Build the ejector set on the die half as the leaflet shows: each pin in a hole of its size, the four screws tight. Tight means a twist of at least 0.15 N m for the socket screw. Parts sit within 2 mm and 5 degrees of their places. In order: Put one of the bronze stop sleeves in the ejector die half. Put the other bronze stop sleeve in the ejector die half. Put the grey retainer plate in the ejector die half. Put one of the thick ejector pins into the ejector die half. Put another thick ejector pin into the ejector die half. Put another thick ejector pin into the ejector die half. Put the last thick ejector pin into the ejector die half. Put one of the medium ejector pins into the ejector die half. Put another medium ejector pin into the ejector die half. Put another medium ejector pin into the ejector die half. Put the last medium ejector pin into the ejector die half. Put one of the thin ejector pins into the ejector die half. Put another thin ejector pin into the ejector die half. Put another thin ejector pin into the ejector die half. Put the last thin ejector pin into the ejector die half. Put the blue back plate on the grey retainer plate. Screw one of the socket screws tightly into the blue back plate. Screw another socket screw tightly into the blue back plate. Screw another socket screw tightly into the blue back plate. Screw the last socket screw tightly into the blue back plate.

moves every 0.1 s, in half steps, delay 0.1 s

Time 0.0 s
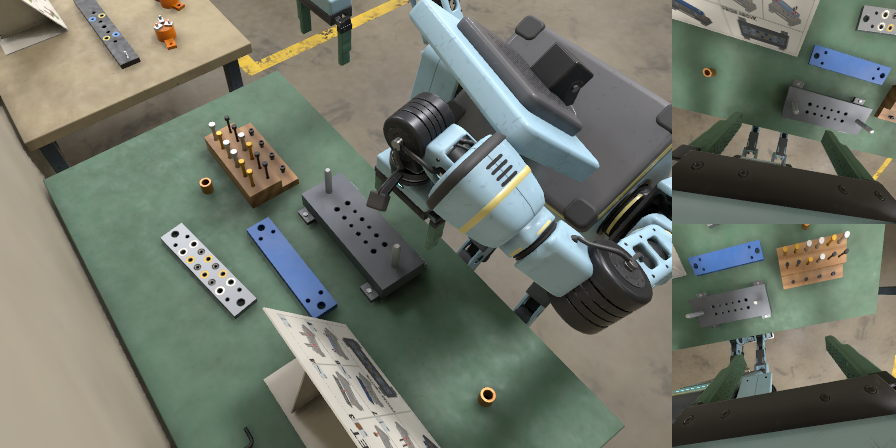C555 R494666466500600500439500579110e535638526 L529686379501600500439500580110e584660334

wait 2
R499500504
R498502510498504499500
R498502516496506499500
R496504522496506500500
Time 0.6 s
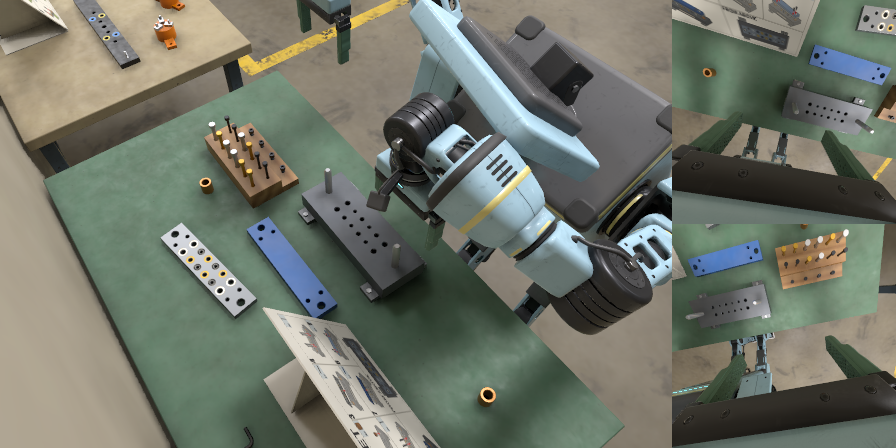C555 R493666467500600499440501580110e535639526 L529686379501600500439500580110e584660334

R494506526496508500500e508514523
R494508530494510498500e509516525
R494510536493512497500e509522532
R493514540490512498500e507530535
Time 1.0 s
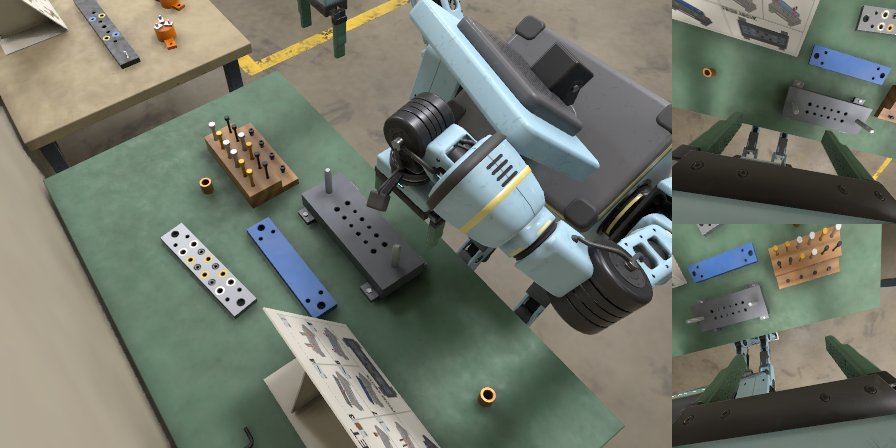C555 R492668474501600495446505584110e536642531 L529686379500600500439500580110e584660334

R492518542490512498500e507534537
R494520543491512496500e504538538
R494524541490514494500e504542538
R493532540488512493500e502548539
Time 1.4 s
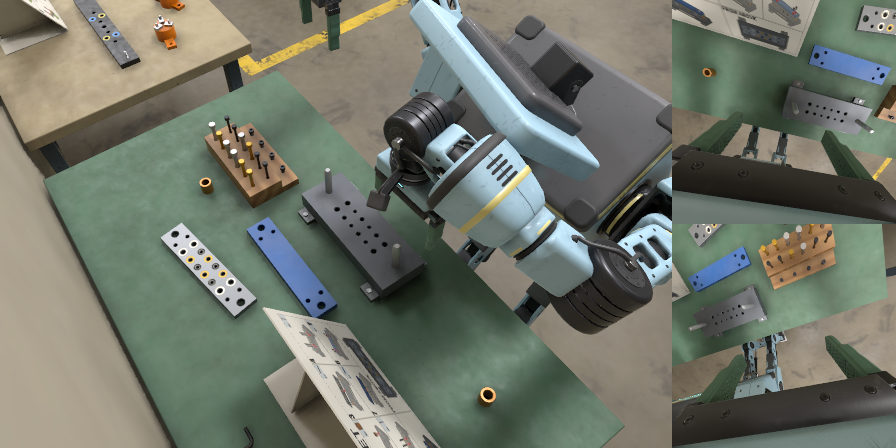C555 R491672483502599486454513588110e537649540 L529686379500600500439500580110e584660334

R493536538488512493500e498552538
R493540534488510491500
R494542526487508490500
R493546519487508490500e486564529
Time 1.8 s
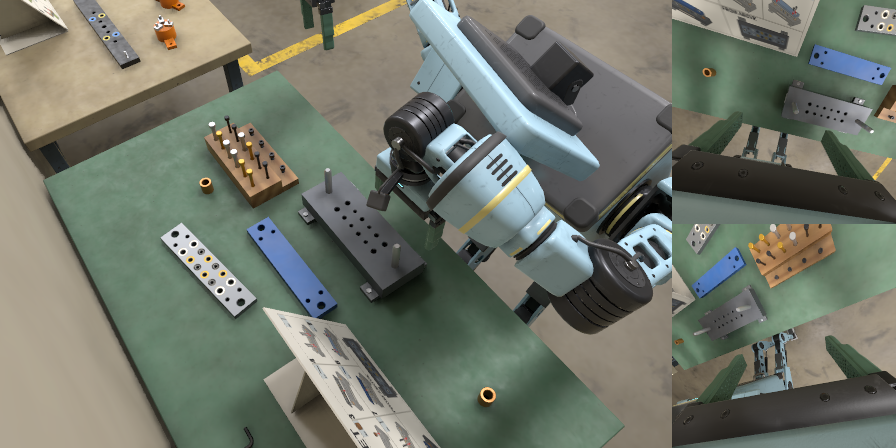C555 R489680491507597476463525590110e537661548 L529686379500600500439500580110e584660334

R493548512488506491500e480568524
R494550504489502489500e474564516
R493550495489500489500e474562511
R495548485491498490500e466560504
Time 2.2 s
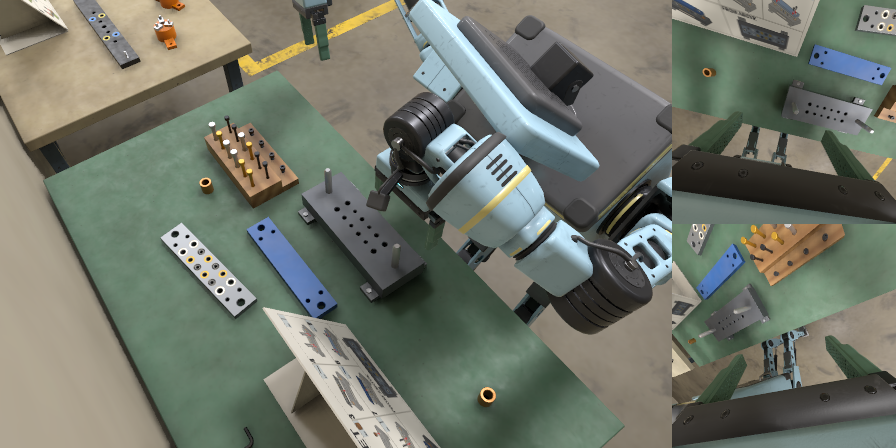C555 R488691493513593467469536588110e533676554 L529686379500600500439500580110e584660334

R494546476493496491500e460558497
R496544468495494491500e456556491
R498540462497492492500e456550487
R498534456498490495500e455544482
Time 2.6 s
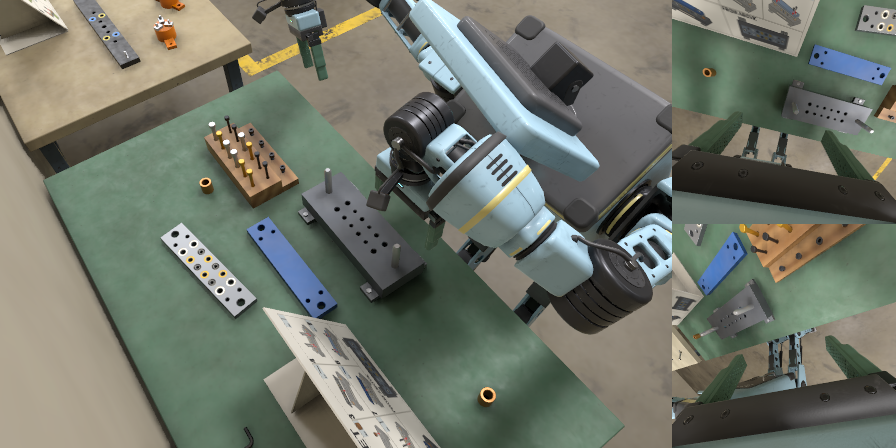C555 R487701487521590462468543585110e525689554 L529686379500600500439500580110e584660334

R500528452499490497500e450534474
R503522449503488499500e451528472
R506518448504488500500e452518470
R506516448506488502500e453512466
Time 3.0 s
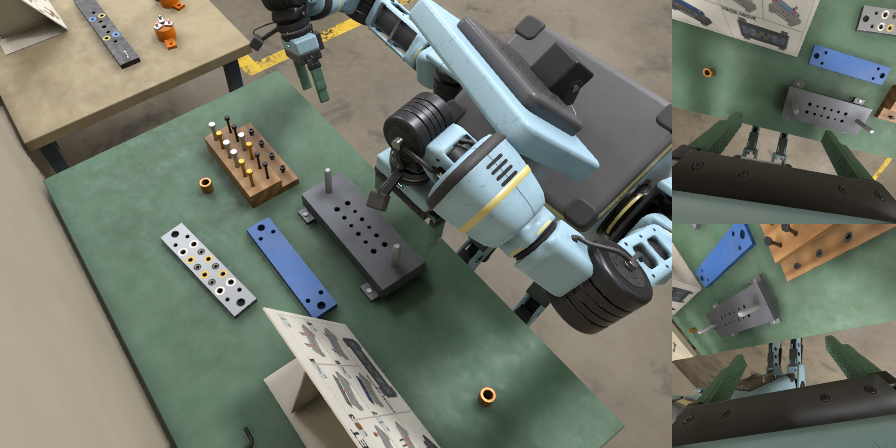C555 R487707476526590465462543582110e515697548 L529686379501600500439500580110e584660334

R507510451507486505500e457506463
R509506452509486506500e458500460
R510502454510488508500e461490463 Le503498499
R508500458512490509500e469484464
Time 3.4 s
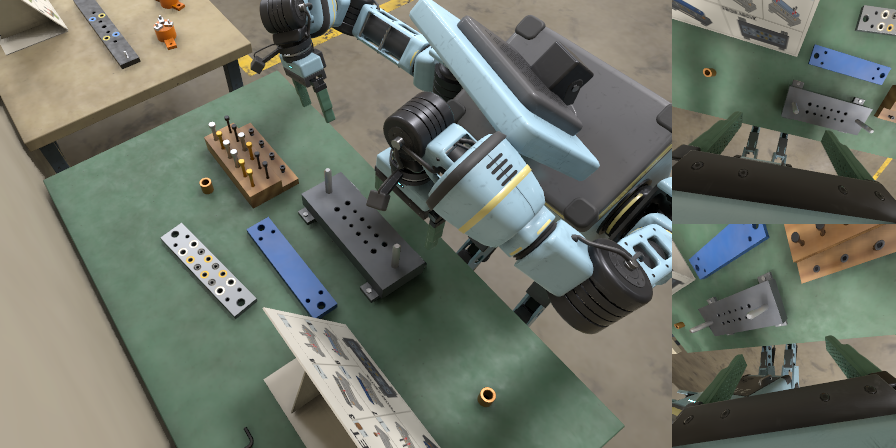C555 R488709465526593473453536580110e505698540 L529686379500600500439500580110e584660334

R509498461511490511500e472476463
R510496463513492512500e475472466
R510496470512494513500e478472468
R508494475510494513500e483472472
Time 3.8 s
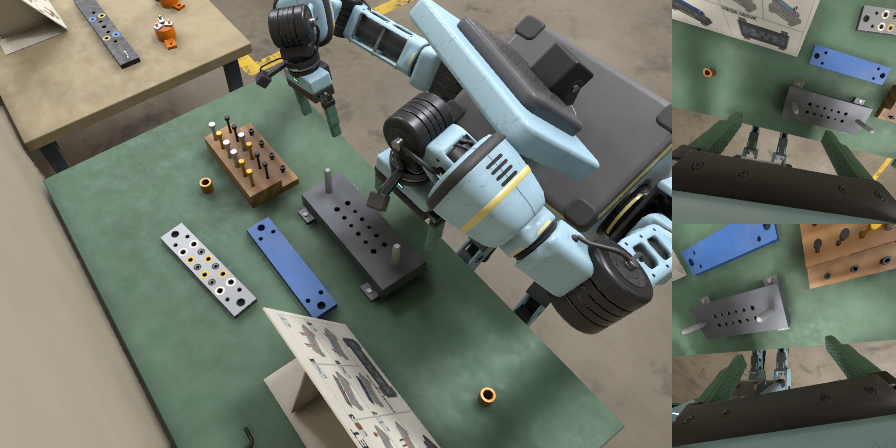C555 R490708457519597483445525580110e498693532 L529686379501600500439500580110e584660334

R506494479510494513500e485474473
R505494483511496511500e489470474
R504494484511498511500e493470480
R503492488508498512500e496472483
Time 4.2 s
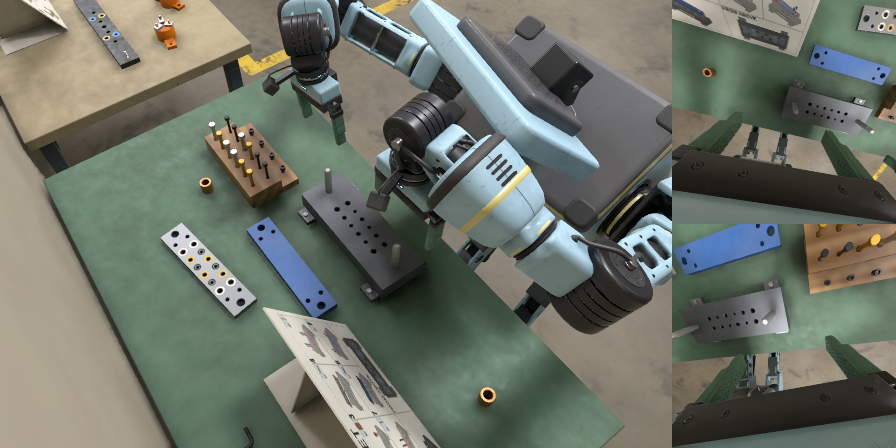C555 R491707453511599492440513579110e495687526 L529686379501600500439500580110e584660334

R504494491506498511500e497478486
R503494493507498509500e498478488
R502496494506500507500e499480487
R501496496504500506500
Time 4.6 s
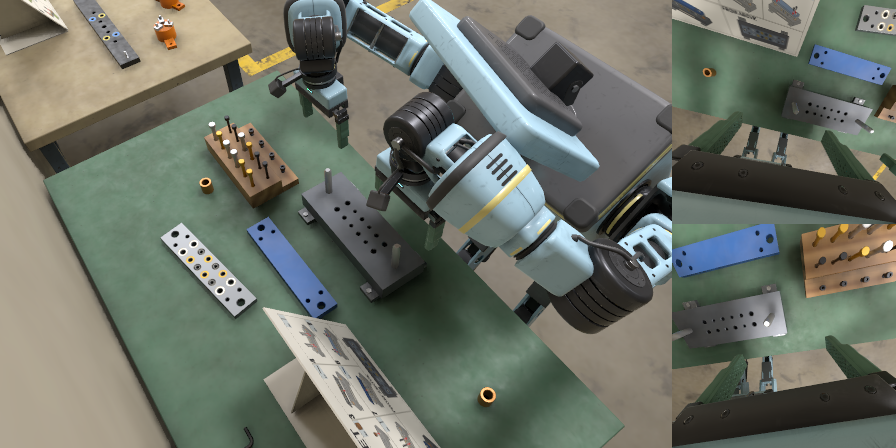C555 R492706451503600498439503579110e494681523 L529686379501600500439500580110e584660334

R501498498503500503500
R500498500503500503500
hold
hold
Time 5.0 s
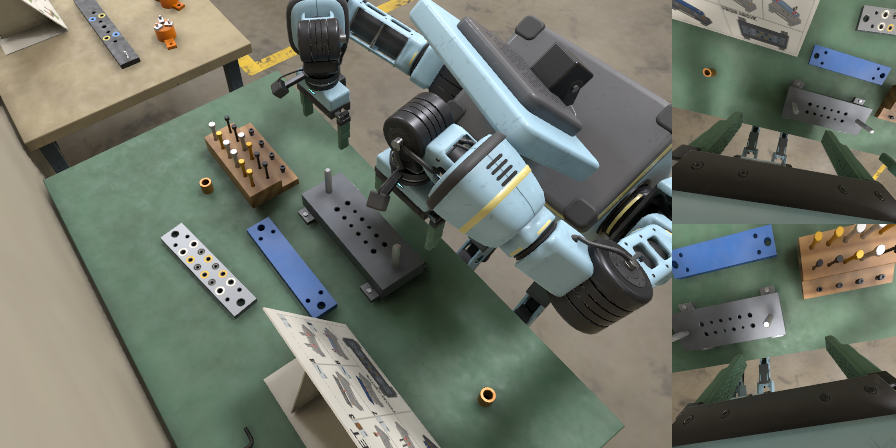C555 R492705450500600500439500579110e494680521 L529686379501600500439500580110e584660334

R496500499500500500460 L503500499
R478506500500504500460 L514504486
R459510501500512500460 L531506471e521516463
R433516501500520500460 L552510452e543514446
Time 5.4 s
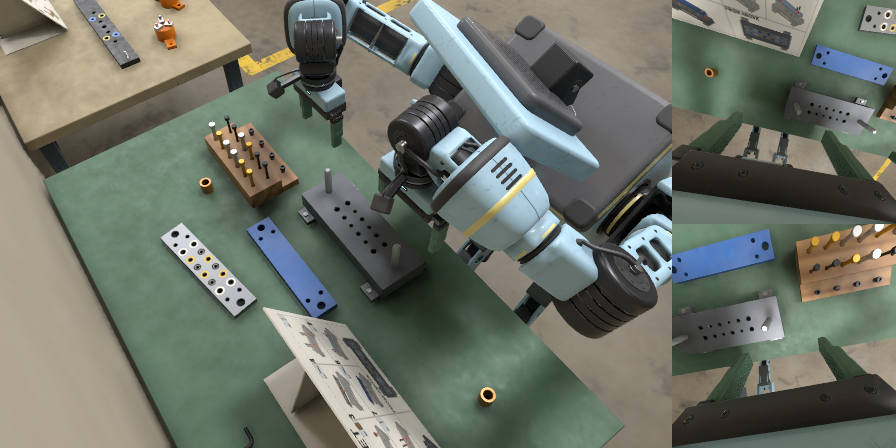C555 R489706450500600500441500581084e494680521 L531687377500600500439500580110e585660333

R411520501500524500467 L566514438e563512435
R402524502500526500500 L574514433e572516432
R400524503499528502500 L575514431e575520437
R397524504499528502500 L576516429e583518443
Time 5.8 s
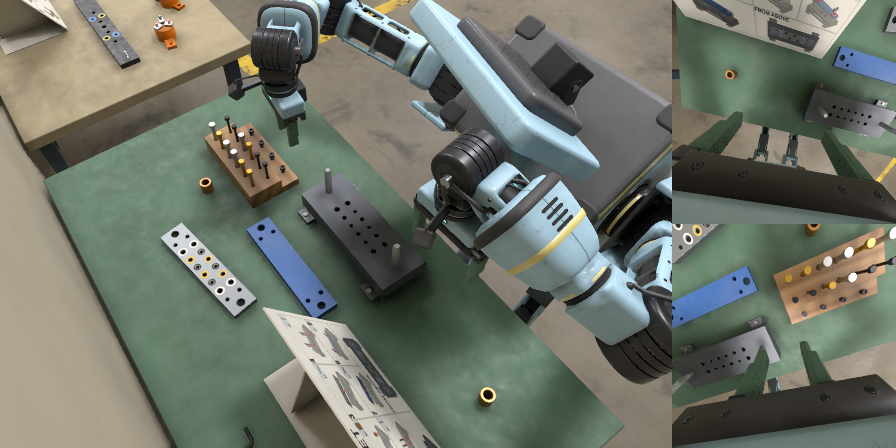C555 R470710451501600500457500590044e492682520 L545690364500600500439500580110e598663319

R397524504499528502500 L576516429e595508452
R398524502499528502500 L578514430e596510459
R398524502501528503500 L577514432
R398524502501528503500 L575516431
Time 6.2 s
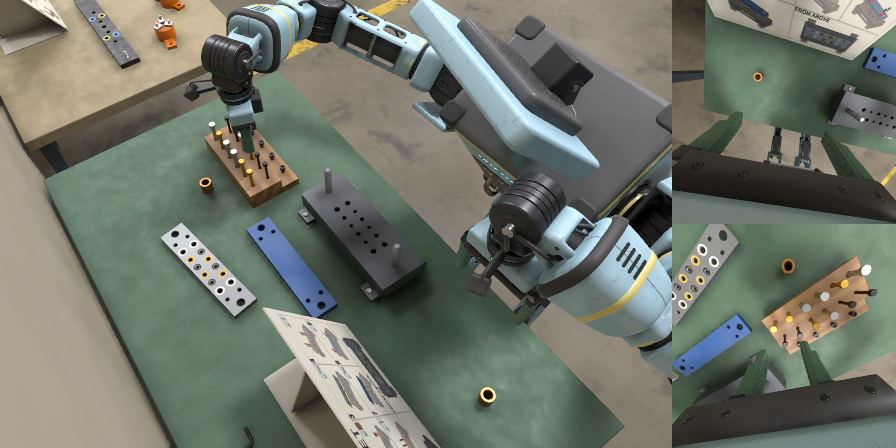C555 R448716452501600500477500597044e489683514 L562693348500600501439500580110e618667308

R398526502499528502500 L576516429498500499500
R402530502499530502500 L576516429
R413536502501528503500 L575514431
R436554503501518503500 L574514433e590530495
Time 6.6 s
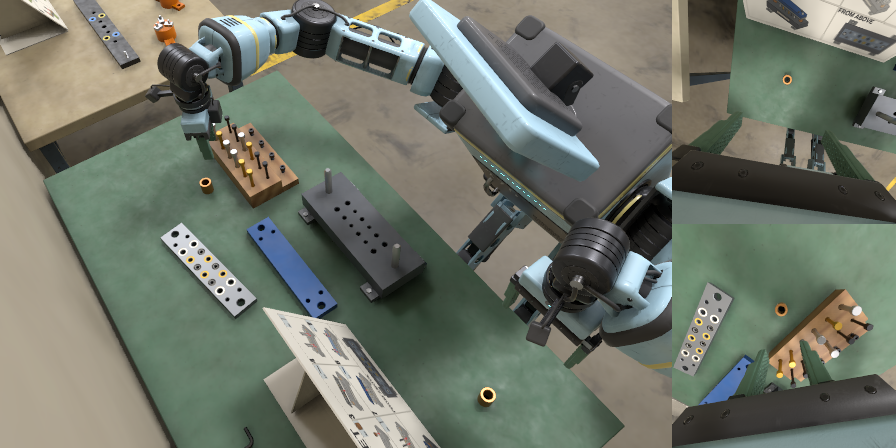C555 R427722453501600500499500600044e485683503 L579697333500600500440500580110e637675301

R461570500 L571514436e591522504
R480580501 L557510449499500497500e572514507
R494580500 L539508466e548506509
R500568500 L517504483
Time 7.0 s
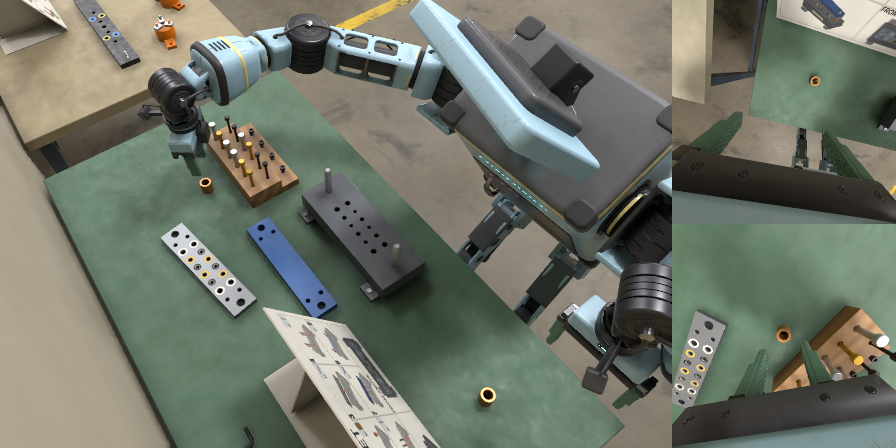C555 R419737453500600500504500600044e482688496 L592700321500600500440500580110e656681301

R500548500 L504500495
R500526500
hold
hold
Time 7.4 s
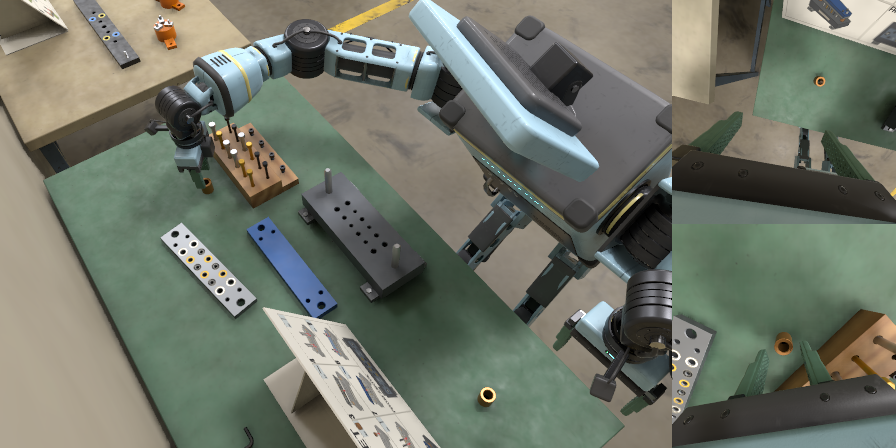C555 R419746453500600500504500600044e482693498 L594700319501600500440500580110e659681302

hold
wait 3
R500516500
R500532500
R500538500
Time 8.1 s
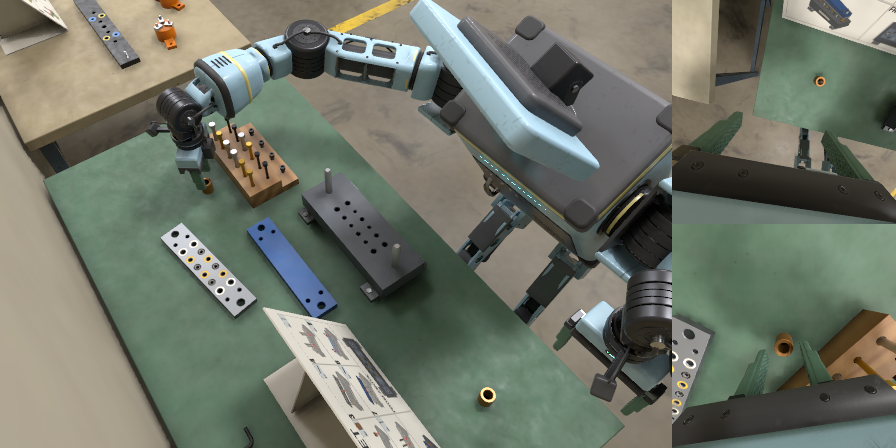C555 R419748453500600500504500600044e482693498 L594700319501600500440500580110e659681302

R501532498
R503520499
R500506500
hold
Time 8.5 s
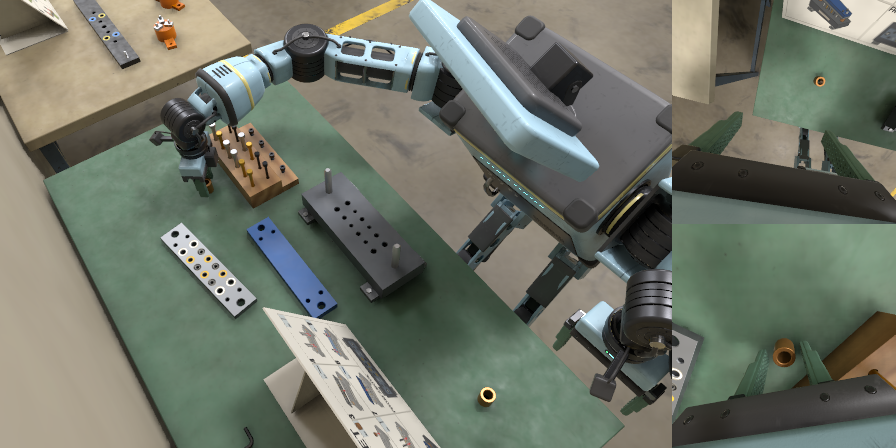C555 R419754452500600500504500600044e481696498 L594700319501600500440500580110e659681302

hold
R500500500500500500460
R500500500500500500460
R500500500500500500464
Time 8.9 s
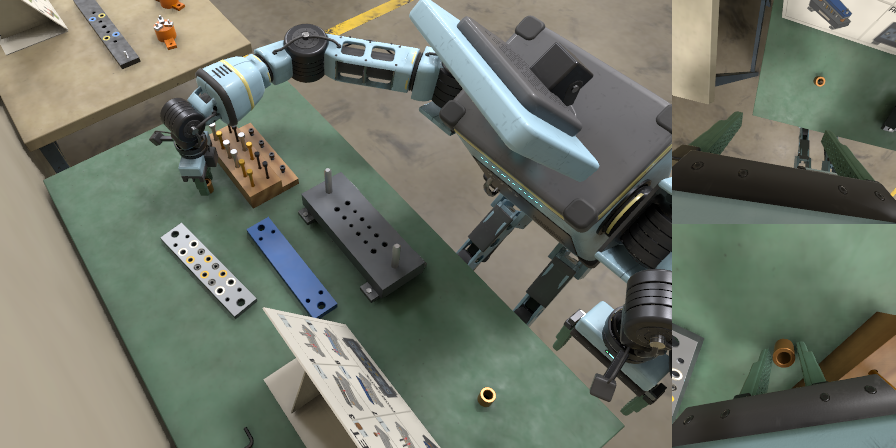C555 R419754453500600500504500600029e481696498 L594700319501600500440500580110e659681302

hold
R500496500
R500476500
R500450500
R500420500
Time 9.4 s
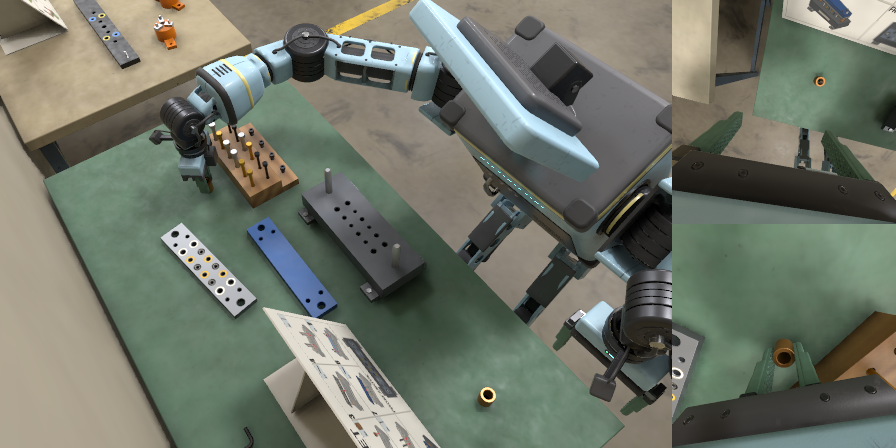C555 R419752453500600500504500600027e481695498 L594700319501600500440500580110e659681302

R501400498
R501390498
R510394497
R542418493
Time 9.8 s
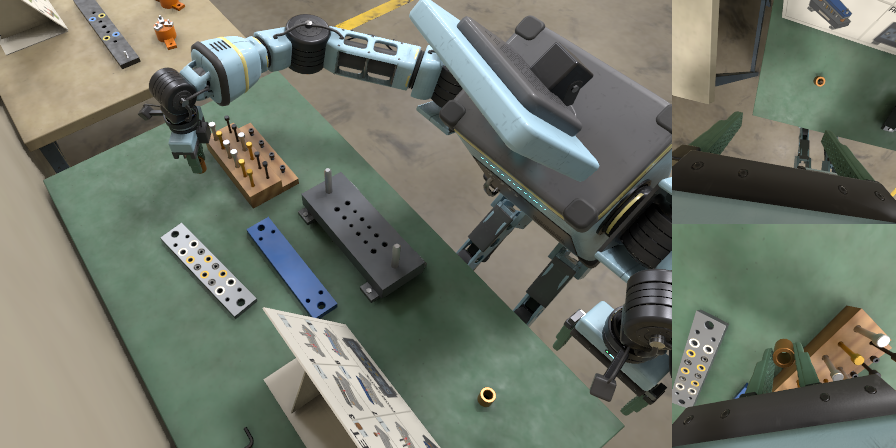C555 R419732453500600500504500600027e482688497 L594700319501600500440500580110e659681302

R576446487e517474548
R598474485
R607494485
R613502482
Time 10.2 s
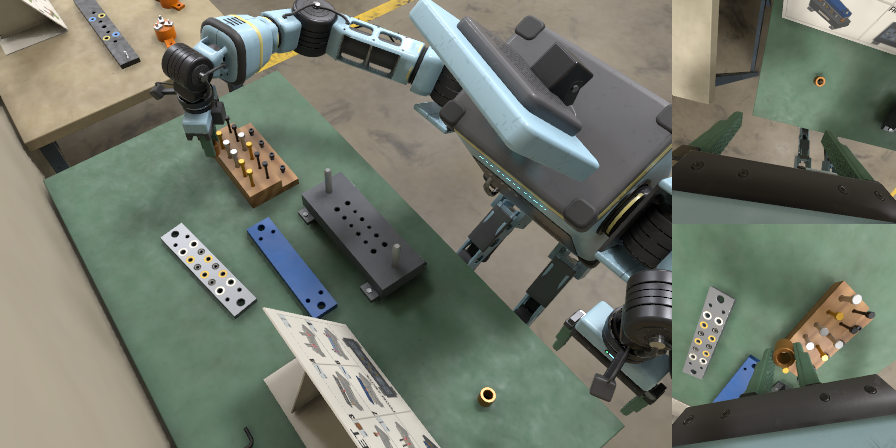C555 R434719450499600500504500600027e485683505 L594700319501600500440500580110e659681302

R613500482
R613502482
R613502482
R611502482e509492514
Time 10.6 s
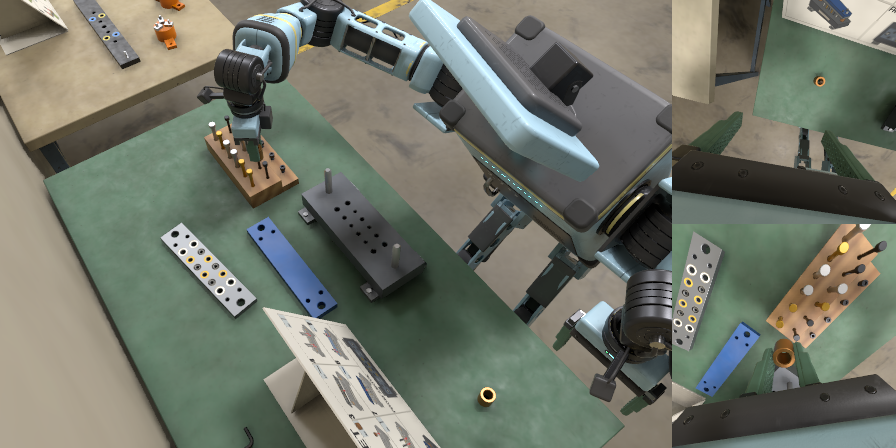C555 R458719446499600500504500600027e489684514 L594700319501600500440500580110e659681302

R611500482
R611500482
R601502484
R575508489
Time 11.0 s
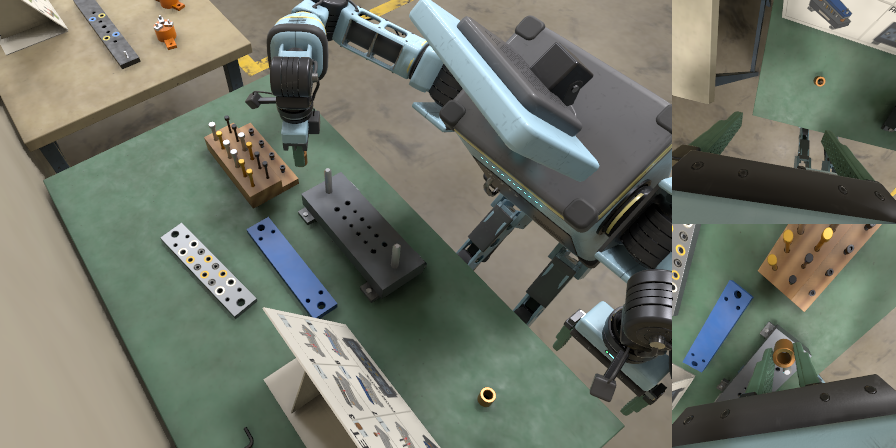C555 R481719442498600500504500600027e490683517 L594700319501600500440500580110e659681302

R546512493
R521508496500500496500
R507502499
hold
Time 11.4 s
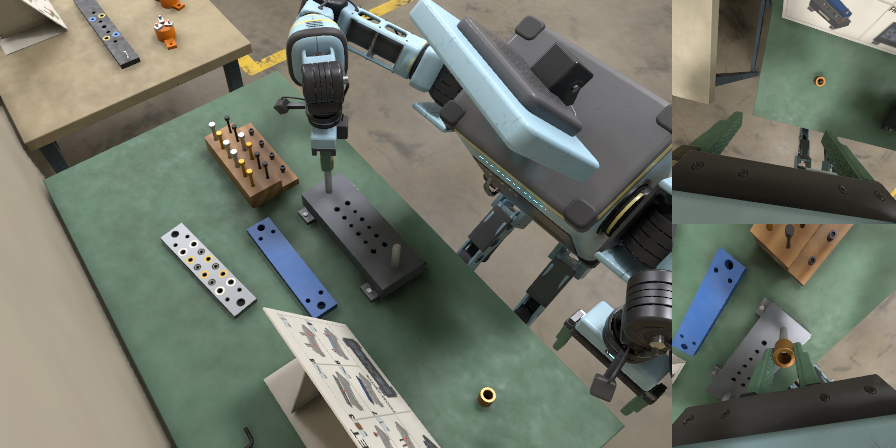C555 R493720441500600500504500600027e490682516 L594700319501600500440500580110e659681302

hold
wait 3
R499506497
R499512497
R498520499
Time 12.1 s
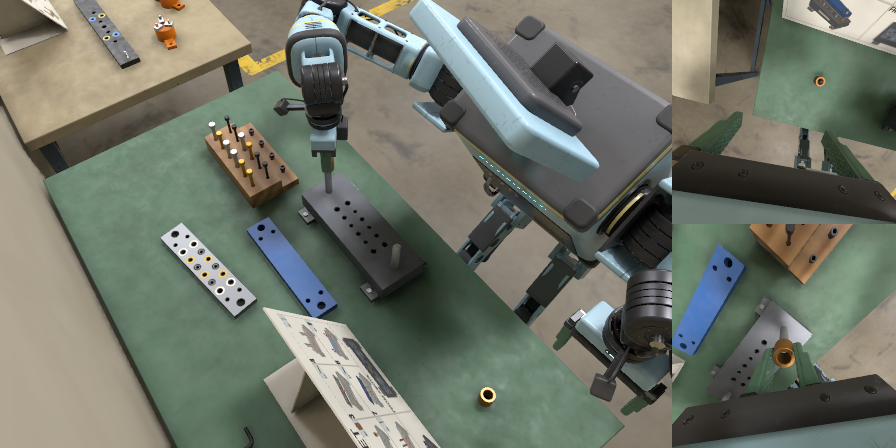C555 R493721440500600500504500600027e490683516 L594700319501600500440500580110e659681302

R500528500
R500542500
R500556500e500512504
R500562500499500502500
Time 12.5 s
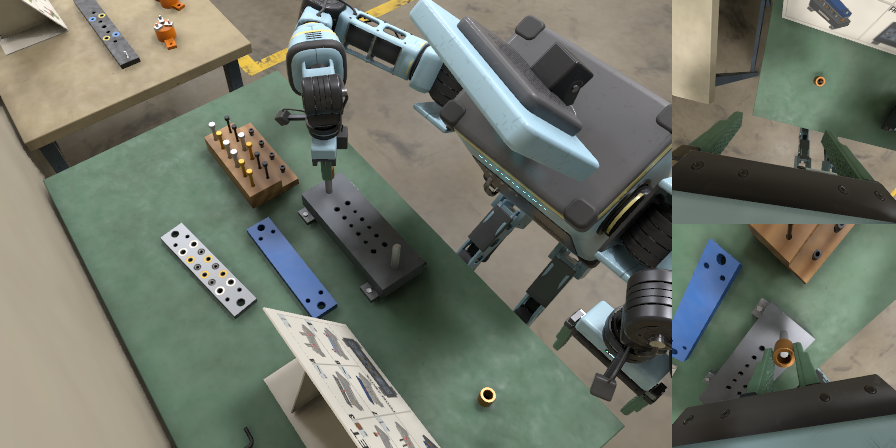C555 R492729440500600501504499600027e489685516 L594700319501600500440500580110e659681302

R500558500
R500544500
R500526500
R502512501
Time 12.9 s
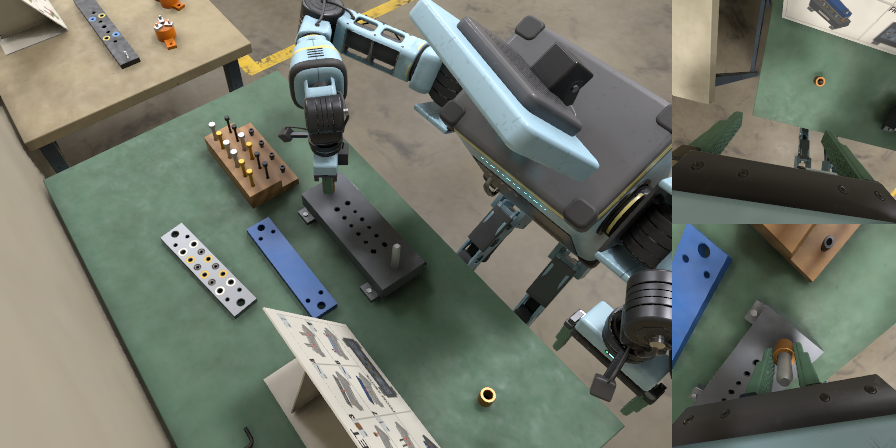C555 R492740440499600500504500600027e489689517 L594700319501600500440500580110e659681302

hold
hold
hold
R500502500500500500515 L486512503500500500460
R500498500 L468526509500500500460
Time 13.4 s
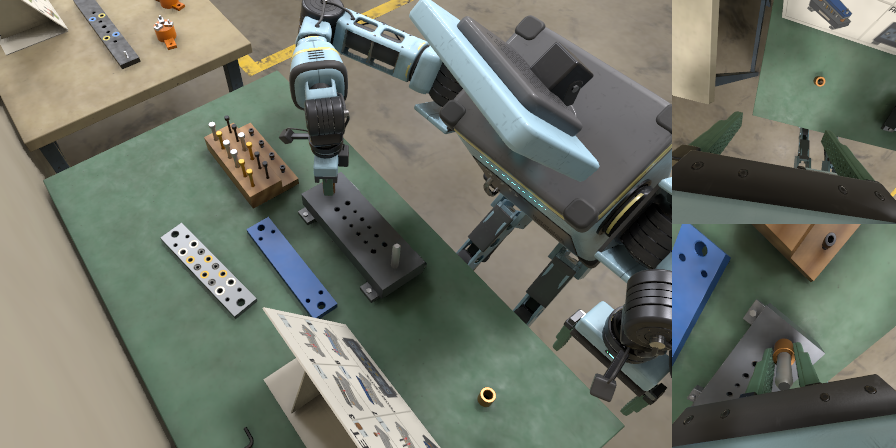C555 R492741440499600500504500600027e489689517 L594700319501600500440500580110e659681302

R500484500 L449542514500500500460
R498464499 L436552520500500500460
R498440499 L429558521500500500467
R499420504 L429562521
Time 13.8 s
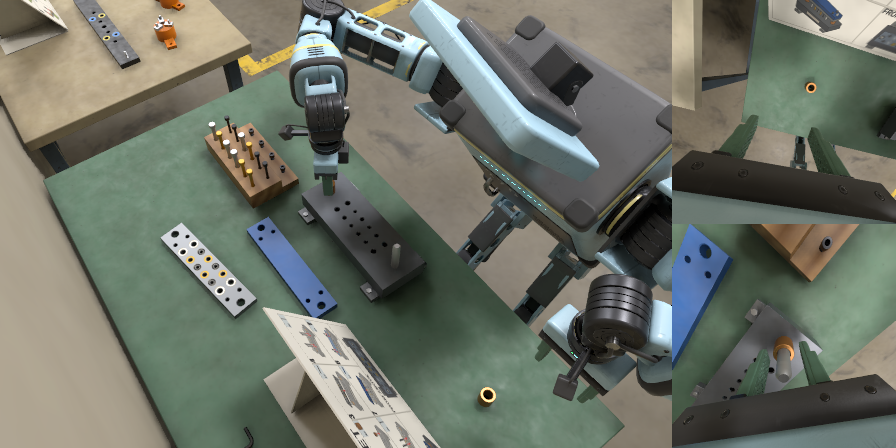C555 R492737441499600500504500600042e489688517 L584708322501600500440501580063e651681300

R498420521 L436566520
R497434540e519486529 L448570518501502503500e458512496
R496456543 L465572512
R497474533 L483576506
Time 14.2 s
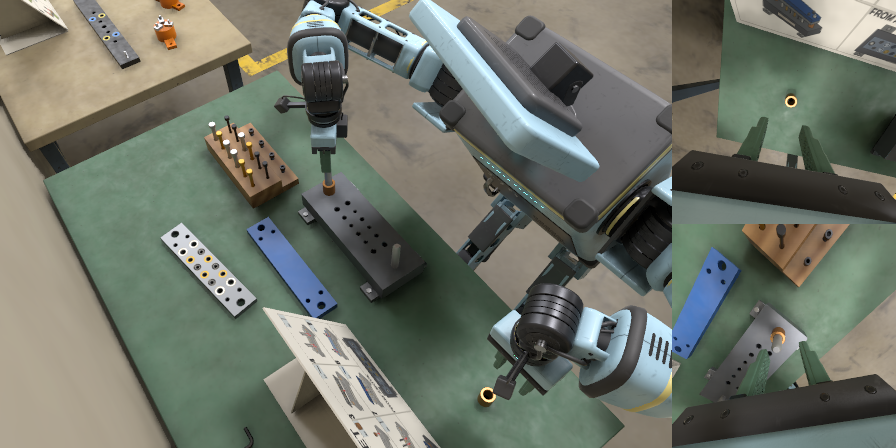C555 R492721445499600500504500600042e492684520 L570723326501600500440500580044e639683299

R499490519 L493578501
L498576499
R500500500 L500562500
L502544501
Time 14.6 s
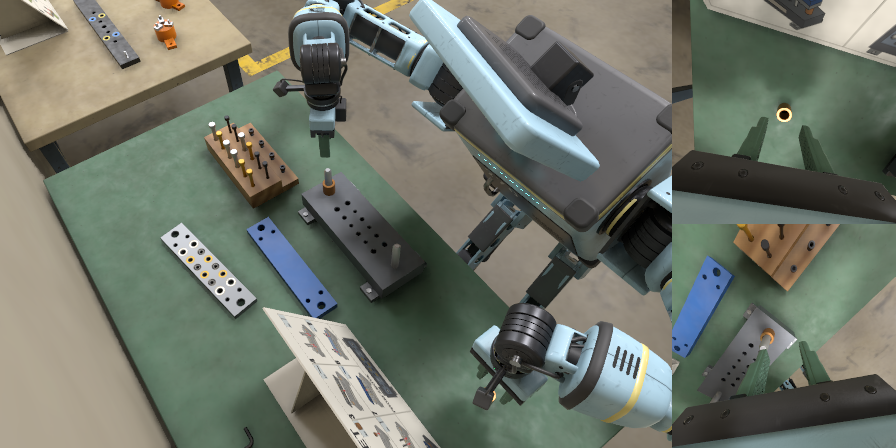C555 R492718450499600500504500600042e494685524 L567740327501600500440500580044e637690298

L502524501
L500506500
hold
hold
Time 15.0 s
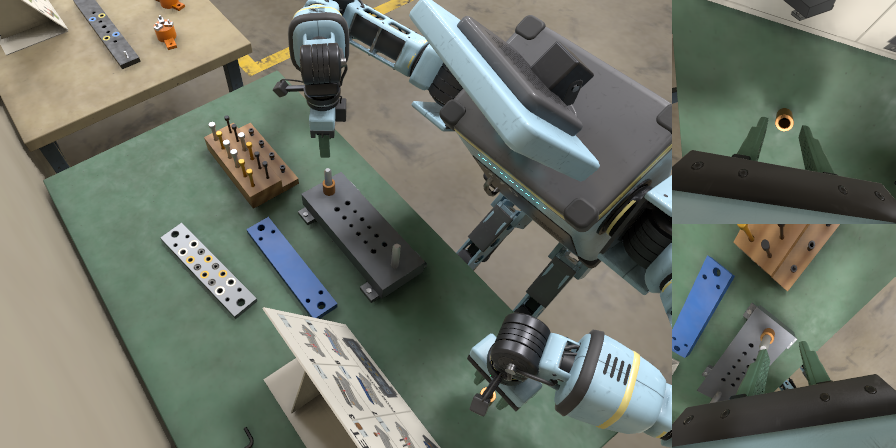C555 R492718450499600500504500600042e494685524 L567746327501600500440500580044e638693297

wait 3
L500516500e502496501
L501532503e501506498
L501536503e498512499
L500534500
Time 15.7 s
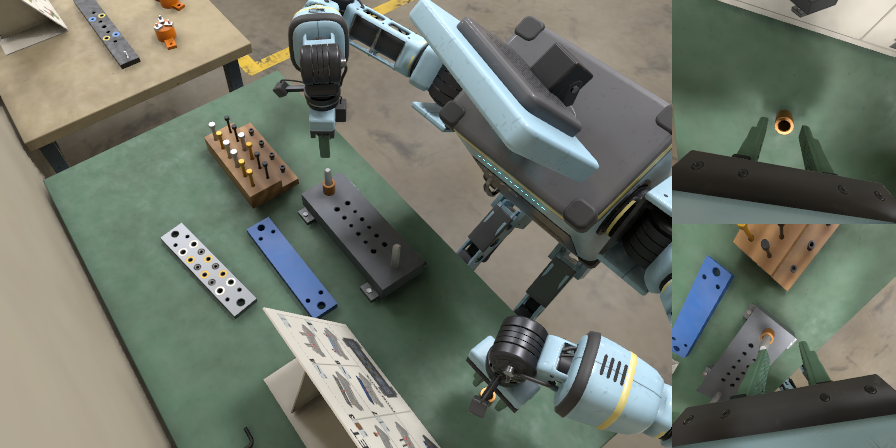C555 R492718450499600500504500600042e493685524 L567749327501600500440500580044e637693297

L502522501
hold
hold
L500500500500500500460
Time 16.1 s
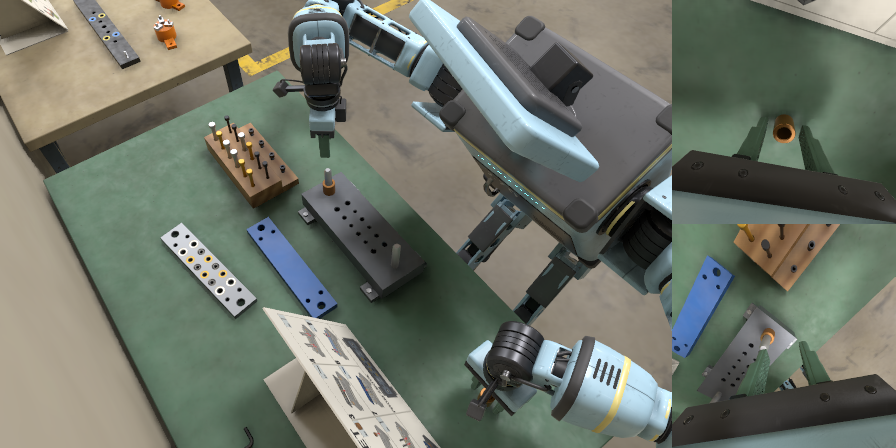C555 R492718450499600500504500600042e493685524 L567754327501600500440500580044e637695297

L498500499500500500460
L498500499500500500460
hold
L500496500
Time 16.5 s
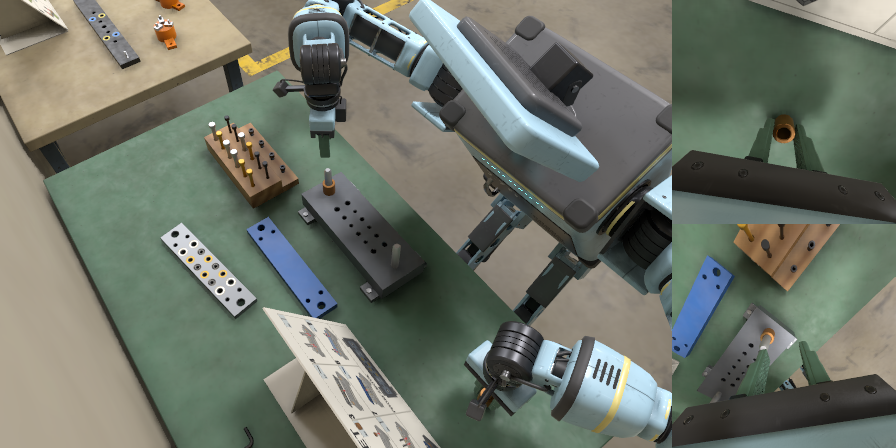C555 R492718450499600500504500600042e493685524 L567754327501600500440500580027e637695297

L500480500
L500458500
L500432500
L500410500
